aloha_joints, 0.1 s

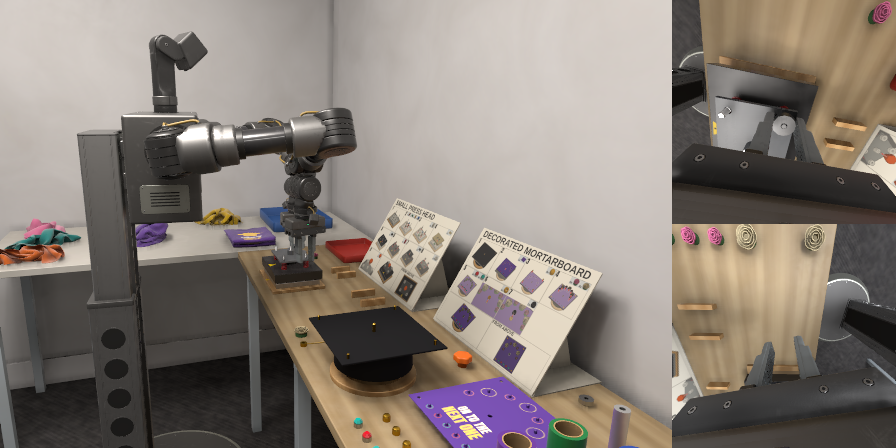R joints 99 11 -112 117 -68 -1 86, 418 -89 167, 0 0 -100, -95 -31 0, 29. L joints 92 34 -115 113 -67 -8 80, 455 242 111, 0 0 -100, 100 5 0, 28. Torso joints 826. Base. Camera 131 -1496 611, 25 94 -23, 97 -26 1
[1.608, 0.595, -2.013, 1.977, -1.167, -0.137, 1.393, 0.26, 1.730, 0.195, -1.951, 2.051, -1.188, -0.019, 1.504, 0.26, 0.826, 0.000, 0.000, 0.000]

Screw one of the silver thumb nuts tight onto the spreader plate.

[1.637, 0.583, -2.064, 1.978, -1.124, -0.126, 0.874, 0.00, 1.727, 0.195, -1.953, 2.049, -1.187, -0.022, 1.502, 0.26, 0.827, 0.000, 0.000, 0.000]
